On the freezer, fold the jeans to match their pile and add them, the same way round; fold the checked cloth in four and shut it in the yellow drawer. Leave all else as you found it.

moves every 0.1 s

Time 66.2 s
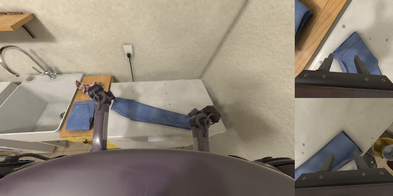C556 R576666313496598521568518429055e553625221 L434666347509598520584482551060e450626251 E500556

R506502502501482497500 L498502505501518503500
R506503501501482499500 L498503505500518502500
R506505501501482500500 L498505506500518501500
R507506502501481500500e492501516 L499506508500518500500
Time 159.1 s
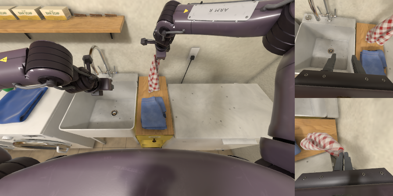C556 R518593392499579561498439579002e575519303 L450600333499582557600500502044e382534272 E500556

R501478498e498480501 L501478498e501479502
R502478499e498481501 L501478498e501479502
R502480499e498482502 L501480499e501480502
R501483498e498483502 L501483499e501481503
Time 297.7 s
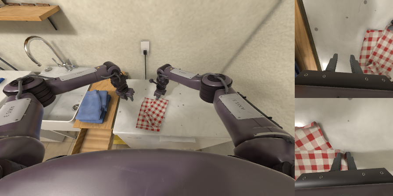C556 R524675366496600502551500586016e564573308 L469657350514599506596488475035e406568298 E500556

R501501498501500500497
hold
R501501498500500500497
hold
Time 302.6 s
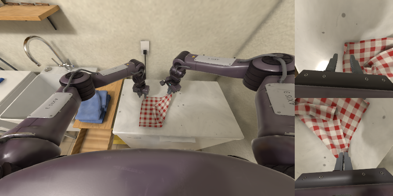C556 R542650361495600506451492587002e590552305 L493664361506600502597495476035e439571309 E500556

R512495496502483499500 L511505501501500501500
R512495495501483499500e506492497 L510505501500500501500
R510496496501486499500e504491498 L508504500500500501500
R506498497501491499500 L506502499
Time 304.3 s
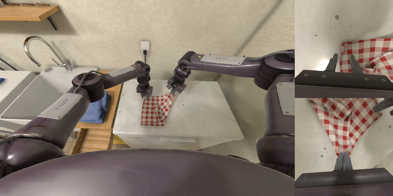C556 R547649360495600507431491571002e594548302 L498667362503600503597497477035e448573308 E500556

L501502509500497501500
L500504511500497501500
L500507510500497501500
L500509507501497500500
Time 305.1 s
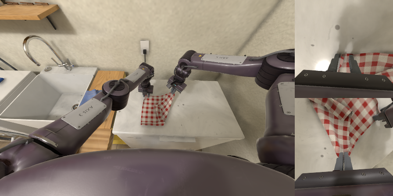C556 R547648360495600507431491571002e594546302 L499673370502600503599498483028e472575302 E500556

L496502497
hold
hold
hold
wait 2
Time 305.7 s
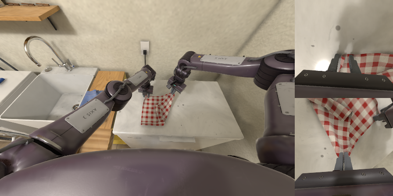C556 R547649360495600507431491571002e594548303 L499675370502600503598498483028e473577302 E500556

hold
hold
L497501495500500500497
hold
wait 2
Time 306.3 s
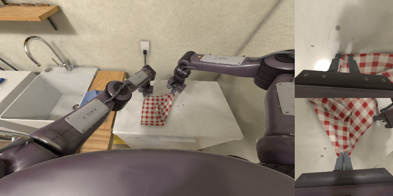C556 R547649360495600507431491571002e594548303 L499675370503600503598498483025e473577302 E500556

L497500495500500501497
hold
L496501495501500500497
hold
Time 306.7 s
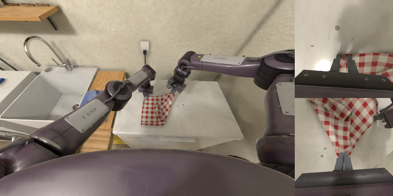C556 R547649360495600507431491571002e593548303 L499675370503600503598498483020e472577302 E500556

L496501495500500500497
L496501495500500501500
L496501495500500501497
hold
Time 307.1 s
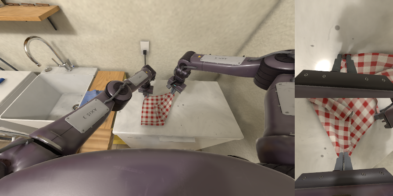C556 R547649360495600507431491571002e593548303 L499675370502600503598498483014e473577302 E500556

L496501495500500500497
hold
L496501496501500501497
hold
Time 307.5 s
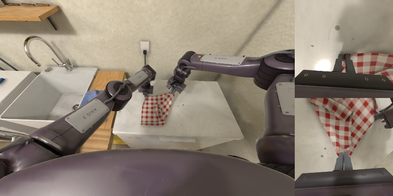C556 R547649360495600507431491571002e594548303 L499675370502600503598499482009e473577302 E500556

L496501495500500500500
Le495500502
hold
L495501495e492498504
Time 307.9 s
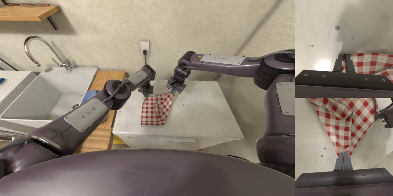C556 R547649360495600507431491571002e593548303 L499675370502600503598498482009e471576303 E500556

L495501494
hold
L496501494
hold
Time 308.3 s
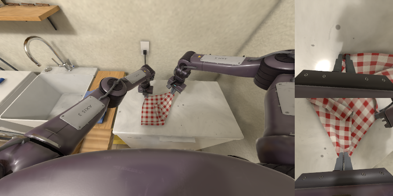C556 R547649360495600507431491571002e594548303 L499675369503600503598498482009e468575304 E500556

L496501494
hold
L496501494
hold
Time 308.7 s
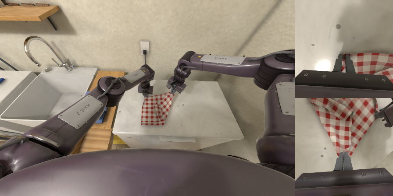C556 R547649360495600507431491571002e594548302 L499675369502600503598498482009e467574305 E500556

hold
L496501495500500501497
L496501495500500501497
hold
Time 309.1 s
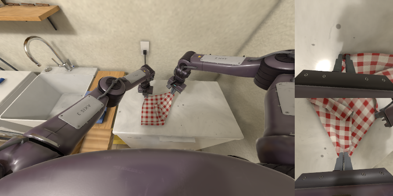C556 R547649360495600507431491571002e594548303 L498675369502600503598499482009e467574305 E500556

hold
hold
L497501495500500500497
hold
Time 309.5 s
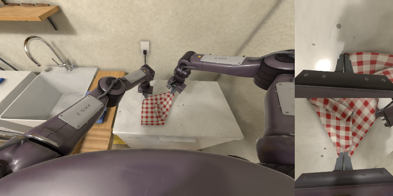C556 R547649360495600507431491571002e594548303 L498675369502600503598499482002e467574305 E500556

hold
hold
L498501496500500500497
hold
hold
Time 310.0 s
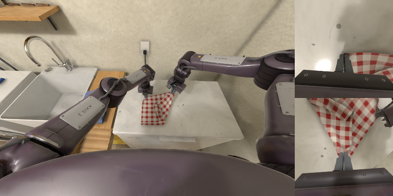C556 R547649360495600507431491571002e594548303 L498675369502600503598499482002e468575304 E500556

R499498499500496500500 L497497495501502499500
R499497499501491499500 L497492495501504499500
R498495498501487499500 L495486496501506498500
R499492497501484499500 L495480494502508498500
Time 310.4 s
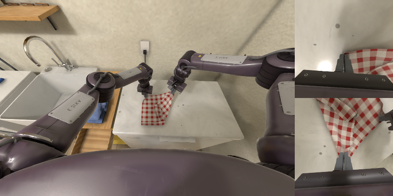C556 R547648359495600507421491560002e594547302 L498671368504600504597497475002e459571307 E500556

R500489497501482499500 L494477493502509498500
R499489497501482498500 L494476493502509499500
R500489497501482498500 L493476493501509499500e480482503
R499488497501482499500 L492475493501509498500
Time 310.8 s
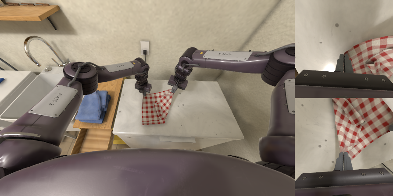C556 R547643359495600507407493536002e594543301 L495661365506600506593496462002e445563311 E500556

R499486497501482499500 L492475493501510498500
R499486497501482498500 L491474492502511498500
R499485496501482498500 L489473491502513498500
R497483493501482498500e498486498 L487472491502514499500
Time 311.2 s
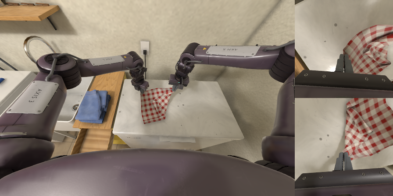C556 R547637357495600507401494509002e595538300 L491649362510599508584495446002e433556310 E500556

R497480492502482499500e499485497 L485470490502515499500
R497479492501482499500 L483469488502515499500
R497479491501483499500 L482469487502514499500
R496478490501483498500 L482469487502514499500e475480490
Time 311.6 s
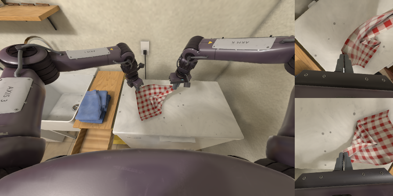C556 R546628354495600508402496481002e596531298 L484636358514599509570496429002e421547307 E500556

R496478490501482498500 L483469487502515498500e477480489
R496478489501482499500 L484471486502515498500
R497479488501482499500 L486473485502514499500
R498480488501482498500 L488474485502513499500
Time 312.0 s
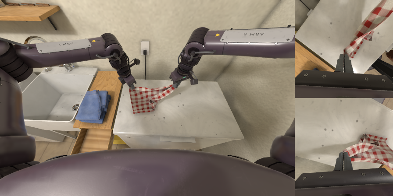C556 R545619350495600508411499455002e598525294 L478624352518598509553498415002e410540301 E500556

R498480486501482498500 L489474484502513499500
R497479484501482499500 L489474483502512499500
R497479483501482499500 L489475482503512500500
R498479482501483498500 L490476481503512500500
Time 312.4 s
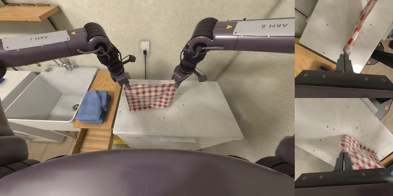C556 R543610343495599509426502432002e601520290 L473613345521597509536501407002e401535295 E500556

R499481481501483498500e501487490 L492478480502512499500
R499482481501483498500 L492480481502512499500e488491486
R499484482500482498500 L493482482502512499500
R499486483500482498500 L493483482502511500500
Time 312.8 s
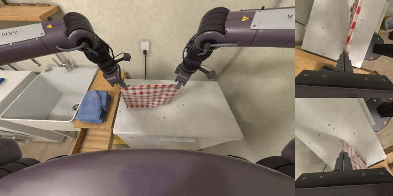C556 R543602336495600508448505415002e603515285 L470604337524597509519504402002e394531288 E500556

R499487482501482498500 L493484481502509500500
R499487481501482498500 L494485481502508500500e492491487
R499487481501482498500 L495486480501507501500e494487487
R500488481501483498500 L495487481501506501500e494491488
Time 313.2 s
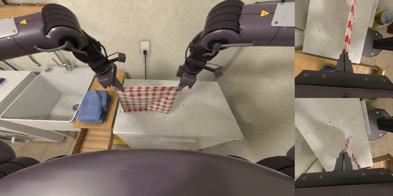C556 R542597328495599509473508404002e605512280 L468598329526596508507507400002e390528281 E500556

R500491481500483498500 L496489482501506500500e495496490
R500492482500483498500 L497491483501505500500
R500495487500486499500 L498494487501504501500
R501498491500491499500 L499497491501503501500
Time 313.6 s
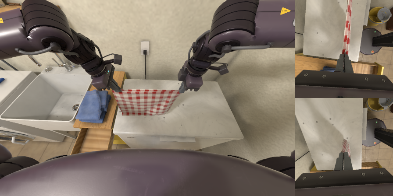C556 R541594322494599508496508400002e607510277 L467594323527596508499509400002e387527277 E500556

R502499495500496499500
L499500498
R501500499
L499500499500500501500
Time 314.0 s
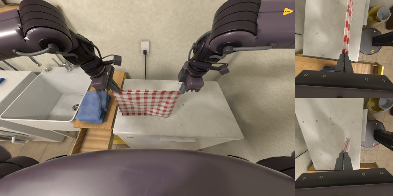C556 R541594321495600508498508400002e607510276 L467594322527596508498509400002e386527276 E500556

hold
hold
hold
hold
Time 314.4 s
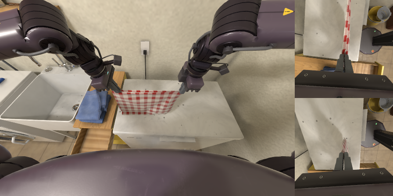C556 R541594321495600508498508400002e607510276 L467594323526596508498509400002e386527276 E500556

hold
hold
hold
hold
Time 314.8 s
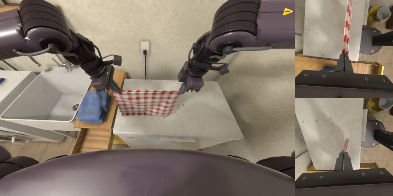C556 R541594321495600508498508400002e607510276 L467594323526596508498509400002e386527276 E500556

hold
hold
hold
hold
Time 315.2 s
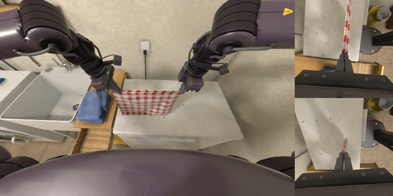C556 R541594321495600508498508400002e607510276 L467594323526596508498509400002e386527276 E500556

hold
hold
hold
hold
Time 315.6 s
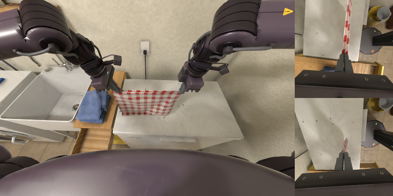C556 R541594321495600508498508400002e607510276 L467594323526596508498509400002e386527276 E500556

hold
hold
hold
hold
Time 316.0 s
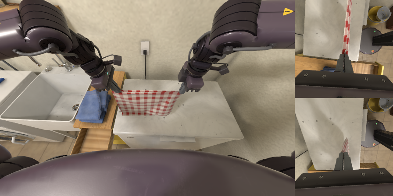C556 R541594321495600508498508400002e607510276 L467594323526596508498509400002e386527276 E500556

hold
hold
hold
R501504496 L500504496
R500510493 L500510493
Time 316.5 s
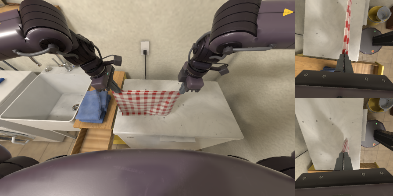C556 R541595321495600508498508400002e607510276 L467595322526596508498509400002e386527276 E500556

R500517493 L500517494
R500523497 L500523497
R500524504e495506511 L500524504
R501523510e493505512 L500523510
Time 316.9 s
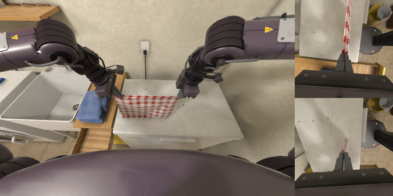C556 R541603320495600508498508400002e607513279 L468603322526596508498509400002e386531278 E500556

R501520515501500500500 L500520516
R501518519 L500518519501500500500
R502515521 L500516520
R501514521502501500500 L500514521502499500500e510500512
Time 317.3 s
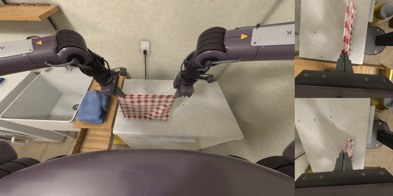C556 R541611328495599509499509400002e604516284 L468611329527596508498509400002e388533282 E500556

R501515520 L500514521e510500512
R501516520502500500500e493512515 L500515520502500501500
R501517520e495519516 L500517519
R502517519501501500500 L501518519502499500500
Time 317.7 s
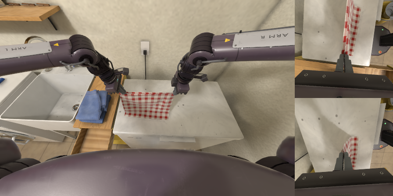C556 R541618337495599511499511401002e602521290 L468618338526596510498511401002e392534287 E500556

R502518518501501500500 L500519519
R501517518502500500500 L500518519
R501518518 L500517518501500501500
R501518518502501499500 L500517518502500501500
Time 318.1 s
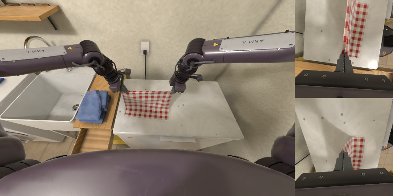C556 R541626345495599512499512401002e599525294 L468626346526596512498513401002e396537291 E500556

R501517518 L500518518
R501517518 L500518518
R501517518501500500500 L500517518502500500500
R501517518502500500500 L500517519
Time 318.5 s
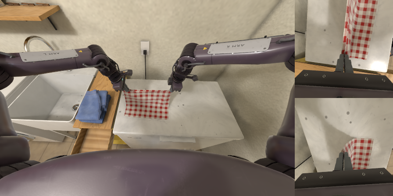C556 R542634353495599514498514401002e594530299 L468634355526596513498515401002e400541295 E500556

R501517518e493520510 L499517518
R502517518502500500500 L500517518502499500500
R502517518 L500517518
R501516517 L500516517
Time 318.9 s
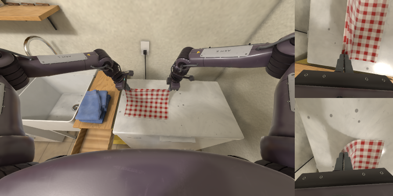C556 R542642362495599516498516401002e590537303 L468642363527595515499516401002e405546299 E500556

R501512513501500500500 L500512513501500500500
R501508508502500500500 L499508509
R500503503 L499504503501500501500
hold
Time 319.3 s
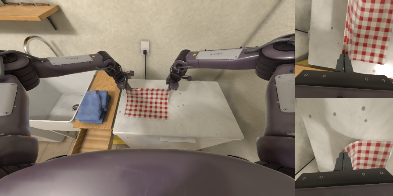C556 R542646366495598517498517402002e588540304 L468646368527595516498517401002e408548301 E500556

R501499499
hold
hold
hold
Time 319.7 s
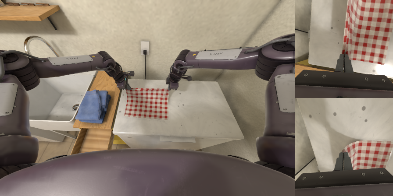C556 R542646367495598517498517402002e588540304 L468646368526595516498517402002e408548301 E500556

L500499499
R501499497
R500499493499501499500 L499499496501501500500e500498500
R499500488498502499500 L498500492503502500500e497496498
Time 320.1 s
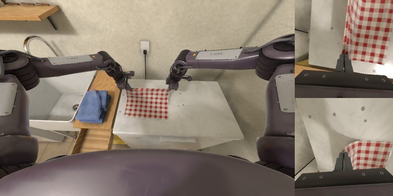C556 R542645366495598517498517401002e588539304 L468645367526595517498518402002e408547301 E500556

R497502483498503499500 L497502487503503500500e491500495
R497503479498504499500 L496503484504504500500e488501493
R497506477497503499500 L495506482505503500500
R497506479497501500500 L496506482506501500500
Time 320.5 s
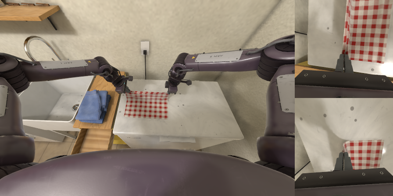C556 R540648358497599513493513401002e589540304 L467648362528594521494524403002e402548297 E500556

R497509480497500500500 L497509481506500500500
R498510483498500500500 L497509482506500500500
R498511483498500500500 L497510483506500500500
R499511483498500500500 L497511483506500499500
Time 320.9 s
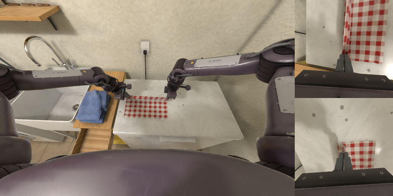C556 R539652350497599510493509401002e590542304 L466652354528591529494532406002e396550293 E500556

R499511483498500500500 L498511482506500499500
R499511484498500500500 L498511483506500500500
R499512484498500500500 L498512483506500500500
R499512485498500500500 L498513483506500500500
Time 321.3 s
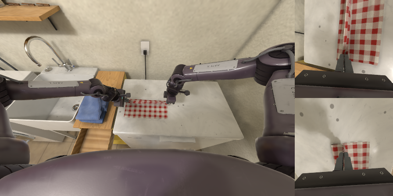C556 R538658343497600507493506400002e591545304 L465658347529588537494540409002e391554288 E500556

R500512485498500500500 L499513484506500500500e491514490
R500513484497500500500 L499513485506500500500e492515490
R500513484 L499513484506499501500e496514493
R500512485498500500500e501513500 L499512484506498503500e498514495
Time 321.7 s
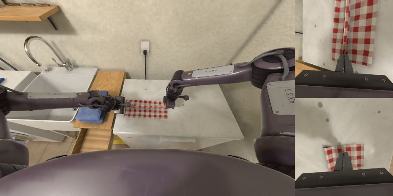C556 R538663337497600503493503400002e591548304 L465664340528585545494548413002e388560284 E500556

R501513485e504517498 L499513485506498504500e497518493
R501513486498500500500e503515499 L500513486506498504500e500516496
R501510488e501509499 L500510488505498503500
R501507492e498506501 L500506492504498502500
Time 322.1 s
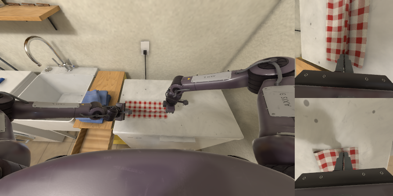C556 R538669332496600500493500400002e592554304 L464669335523582552494555416002e387566281 E500556

R501503495e498502501 L500503496
hold
L500499499
hold
hold
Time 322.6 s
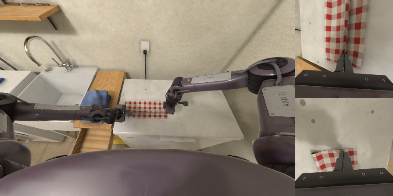C556 R538670331497600500493500400002e593554304 L464670334522582554495556417002e387567281 E500556

R501500498 L500500497501500501500
R501501496 L500501494502499502500e500506498
R501502495 L500502493e499508496
R501502495 L499502492502499501500e499508495
